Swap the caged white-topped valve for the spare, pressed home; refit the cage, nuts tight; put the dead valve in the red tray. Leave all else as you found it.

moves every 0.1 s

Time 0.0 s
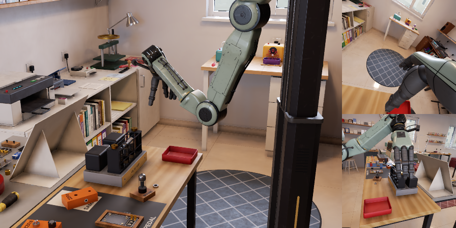C519 R487644732489599507556500583115t519487648i527625649m505626650r484626645e539635659

hold
B496500500
B484500500
B470500500
B459500500
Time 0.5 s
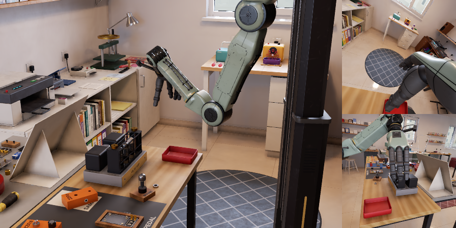C519 R492645731490599507556500583115t519487648i527625649m505626650r484626645e546635659

B454500500
B454500500
B461500500
B472500500
B487500500
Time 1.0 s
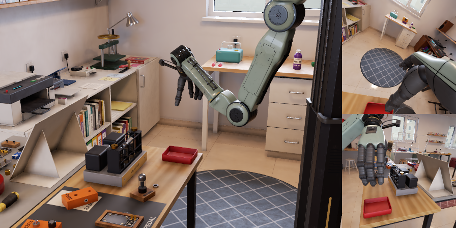C519 R516644730489599507556500583115t519487648i527625649m505626650r484626645e568635658

hold
hold
hold
hold
hold
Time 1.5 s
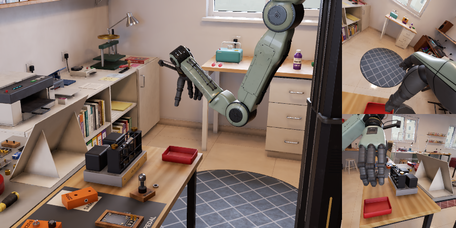C519 R516644730489599507556500583115t519487648i527625649m505626650r484626645e568635658

hold
Ri498500500m500485500r500494501
Ri495500500m500453488r500468498
Ri494500499m502434460r501430472
Ri495500499m503448444r503433442
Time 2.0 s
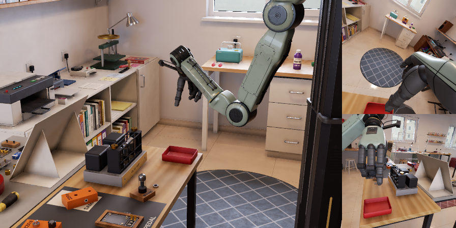C519 R516644730489599507556500583088t519487648i522624649m506565623r480568631e568635658

Rm503476455r507464443
hold
Rr499498490
Rr500499494
hold
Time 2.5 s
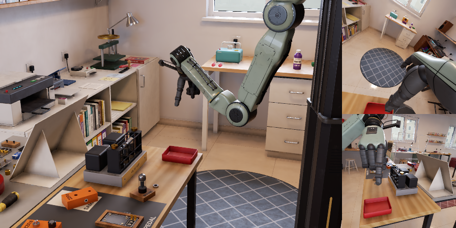C519 R516644730489599507556500583082t520487647i520625648m508552590r487548581e568635658

hold
hold
hold
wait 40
R496499497502497501500t500503501i499490502
R491499493504494502500t500507501i499486502
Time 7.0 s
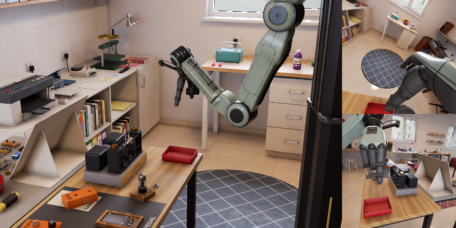C519 R515644729488599509553499585078t520488648i520619649m508552590r487549580e569635657

R487498488506491503500t500510501i500485501
R483497485508488504500t500510500i500488500
R482498484508487504500t500510500i500490500
R481498484508487504500t500510500i500490500
R481498485508486504500t500511500i500489500
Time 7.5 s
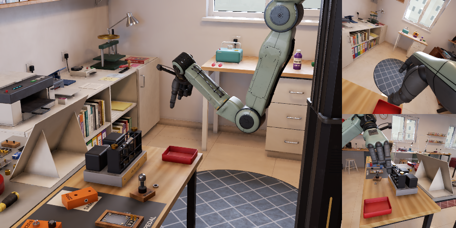C519 R506643722479596518535490593054t520503649i519601650m508552590r487549580e576638649

R481499484507486503500t500511500i500489500
R480499483507486503500t500511500i500489500
R479499482507486503500t500511500i500495500
R479499482506485502500t500511500i500495500
R479499482505484501500t500505500i500499500
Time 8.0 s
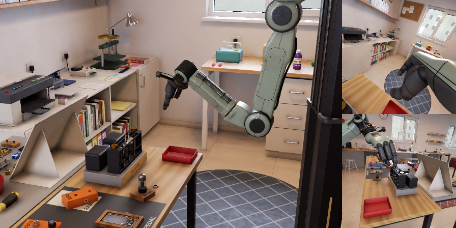C519 R493642712468592523506477597028t520522649i520587650m508552590r487549580e583640644

R478499481505484500500t500508499i501488498m500500498r500500499
R478499481504485499500t500499500i500499500m499500500r499500500
R479500481503485498500t500502500
R478500481503484498500t501510499i501494499m500500499r500500499
R478500481502485497500t502524494i503478494m500500496r500500496
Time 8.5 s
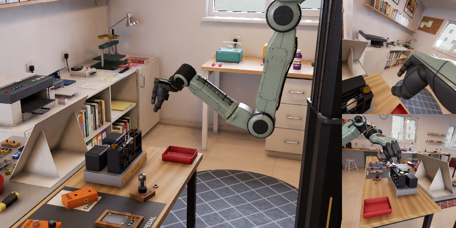C519 R481641700465591520477471593016t520531648i521580649m508552589r486549579e585640642

R479500480501485496500t499500500i499501500m501500500r500500501
R479500480501484496500t499491502i498511502m500500502r500500502
R479500481501485496500
R484500485501488496500t500495501
R489500489500491498500
